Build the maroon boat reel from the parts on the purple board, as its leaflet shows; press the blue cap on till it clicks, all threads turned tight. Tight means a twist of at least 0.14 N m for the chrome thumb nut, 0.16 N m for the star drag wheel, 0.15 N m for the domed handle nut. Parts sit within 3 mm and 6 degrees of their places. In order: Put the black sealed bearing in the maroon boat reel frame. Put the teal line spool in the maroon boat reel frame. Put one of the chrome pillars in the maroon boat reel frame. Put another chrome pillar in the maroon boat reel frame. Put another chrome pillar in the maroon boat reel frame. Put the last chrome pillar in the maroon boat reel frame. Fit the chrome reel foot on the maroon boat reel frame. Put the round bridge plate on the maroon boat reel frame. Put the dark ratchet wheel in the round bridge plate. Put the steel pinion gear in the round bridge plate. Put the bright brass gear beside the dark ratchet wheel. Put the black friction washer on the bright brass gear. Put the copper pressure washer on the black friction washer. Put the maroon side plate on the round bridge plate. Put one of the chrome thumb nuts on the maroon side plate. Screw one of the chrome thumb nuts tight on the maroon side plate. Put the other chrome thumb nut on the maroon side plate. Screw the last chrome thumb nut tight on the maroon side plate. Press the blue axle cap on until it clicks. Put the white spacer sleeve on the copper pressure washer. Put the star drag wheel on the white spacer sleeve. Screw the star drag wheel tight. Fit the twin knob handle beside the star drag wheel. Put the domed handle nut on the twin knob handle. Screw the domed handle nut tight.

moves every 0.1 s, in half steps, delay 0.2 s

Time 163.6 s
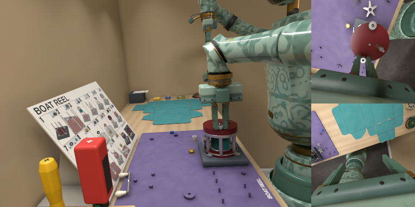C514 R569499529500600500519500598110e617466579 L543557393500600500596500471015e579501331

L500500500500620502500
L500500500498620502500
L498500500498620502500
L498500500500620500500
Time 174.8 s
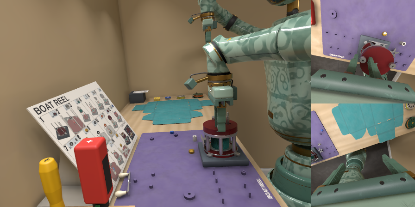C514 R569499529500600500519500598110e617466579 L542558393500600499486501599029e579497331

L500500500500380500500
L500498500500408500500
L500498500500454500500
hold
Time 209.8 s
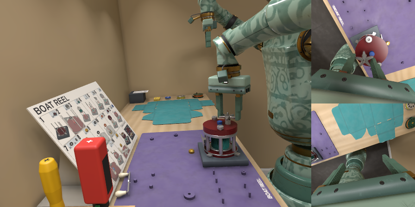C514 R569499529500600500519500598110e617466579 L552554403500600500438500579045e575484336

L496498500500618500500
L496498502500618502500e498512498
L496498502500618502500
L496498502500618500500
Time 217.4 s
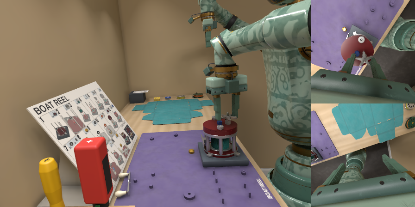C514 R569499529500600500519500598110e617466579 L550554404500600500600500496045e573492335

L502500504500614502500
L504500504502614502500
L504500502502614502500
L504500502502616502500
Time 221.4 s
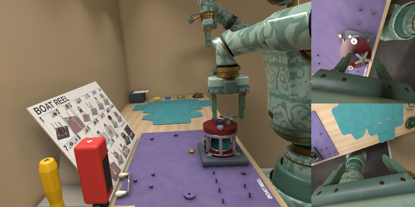C514 R569499529500600500519500598110e617466579 L551554404499600500600501509068e573491335

L502500502500382500500e502480502
L500498502500382500500
L498498502500382500500
L498500502500382500500
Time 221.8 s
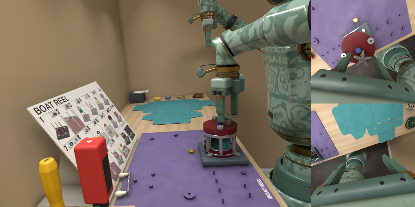C514 R569499529500600500519500598110e617466579 L552554404499600500557500582068e573488336

L498500500502382500500
L498498500502382500500
L498498500500382500500
L498500500500390500500
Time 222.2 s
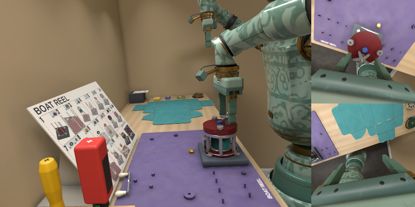C514 R569499529500600500519500598110e617466579 L551554404499600500485500599068e573485337

L500500500500430500500e502484502
L500498500500474500500
hold
hold
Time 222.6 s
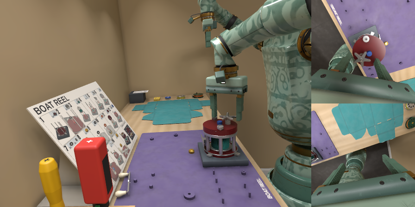C514 R569499529500600500519500598110e617466579 L551554404499600500423500564068e573482338

L502500498502500500468
hold
hold
hold
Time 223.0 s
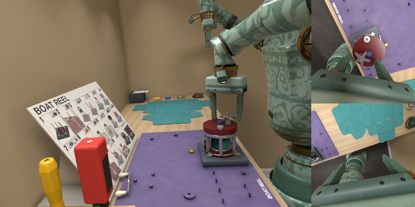C514 R569499529500600500519500598110e617466579 L551554404500600501421499562048e574482337

L500498500498508500500
L502498502500550500500
L504498502500592500500
L504500502500612500500
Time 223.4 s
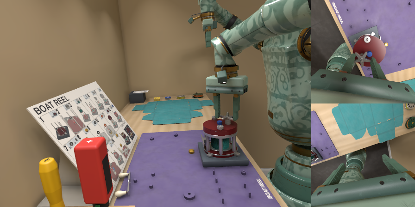C514 R569499529500600500519500598110e617466579 L551554404500600500423499564045e573482337

L504500502500616500500
L504500500500618500500
L504500500500618500500
L504500498500618502500
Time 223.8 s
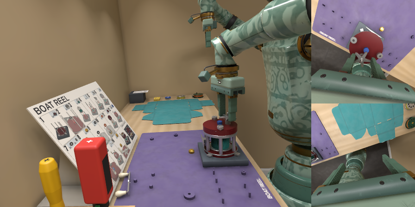C514 R569499529500600500519500598110e617466579 L551554405500600501498499600045e573487336

L504498498500618502500e504510494
L504498496500618502500
L502500496500618502500
L502500496500618502500
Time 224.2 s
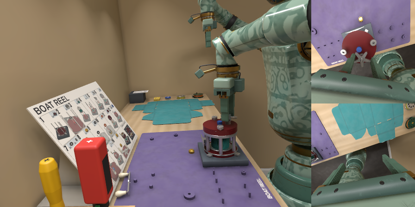C514 R569499529500600500519500598110e617466579 L552554404500600501575500566045e573490335

L500500496500618502500
L500500496500618502500
L498498496500618502500
L498498496500618502500e502506498
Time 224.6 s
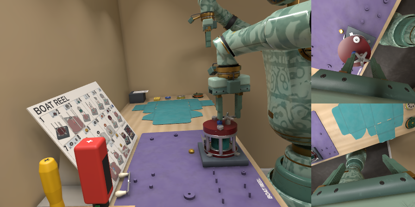C514 R569499529500600500519500598110e617466579 L552554403500600501599500486045e574493334

L496500498500616502500
L496500498502618502500
L496500500502618502500
L496500500502618502500
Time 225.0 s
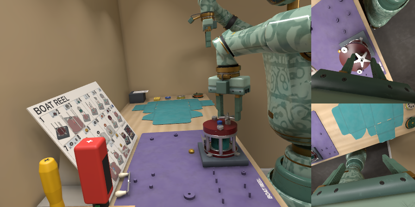C514 R569499529500600500519500598110e617466579 L552554403501600500562500422045e574495334

L496500502502616502500
L496498502502618502500
L496498504502618502500e500508498
L496498504502618502500
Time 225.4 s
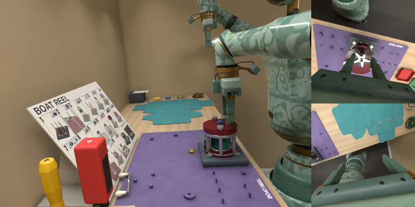C514 R569499529500600500519500598110e617466579 L551554402500600500470500405045e573498334

L498498506502618502500
L498498506502618500500
L500498506502608500500
L500498506502568500500
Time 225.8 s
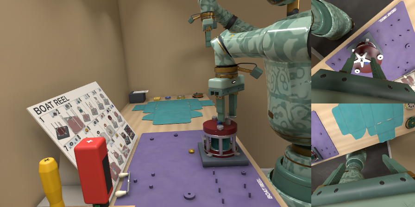C514 R569499529500600500519500598110e617466579 L551554403500600499413500452045e573500335

L500498504502526500500
hold
hold
L500498502502500500523
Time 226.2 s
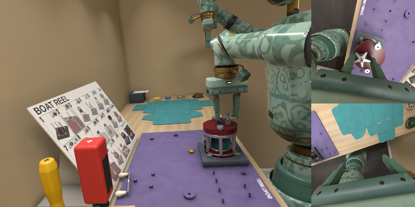C514 R569499529500600500519500598110e617466579 L550554403500600500400500502045e572502335

hold
L502500502
hold
L502500500500490500500e500492500
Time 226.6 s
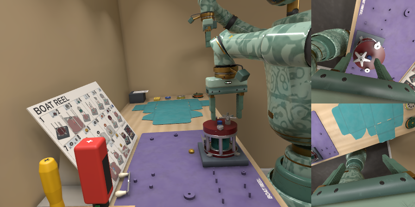C514 R569499529500600500519500598110e617466579 L550554404500600500400500503068e572502335

L502500498500450500500e502488500
L502498498500408500500
L504498496500386500500
L504500498500380500500
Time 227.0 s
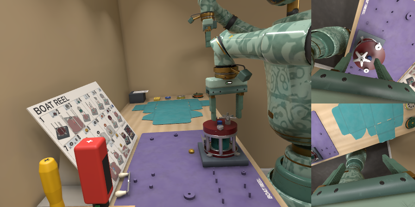C514 R569499529500600500519500598110e617466579 L550554404500600500401500487068e573501335

L504500500500380500500
L504498500500380498500
L502498500502380500500
L502498500500380500500e500482502
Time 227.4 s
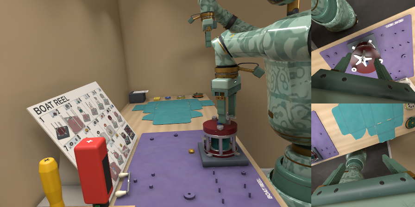C514 R569499529500600500519500598110e617466579 L551554403500600500454500411068e573498334

L502500500500380498500
L500498502500380498500
L500500502500382500500
L500498502500382500500
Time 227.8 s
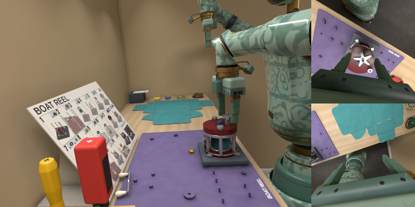C514 R569499529500600500519500598110e617466579 L551554403500600501540501408068e573495335

L500498500500380498500
L498500498500380498500e500480504
L498500498500380500500
L500498498500380500500
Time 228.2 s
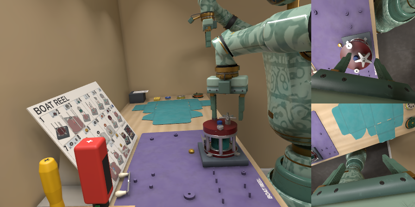C514 R569499529500600500519500598110e617466579 L551554404500600501592501461068e573494335

L502498498500382498500
L500500498500382498500
L500500496500380500500
L502498496500388500500
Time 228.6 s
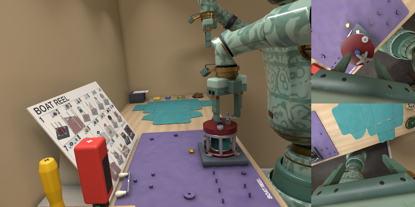C514 R569499529500600500519500598110e617466579 L551554403500600501583500556068e574490335

L504498498500430500500
L502500500500474500500
hold
hold
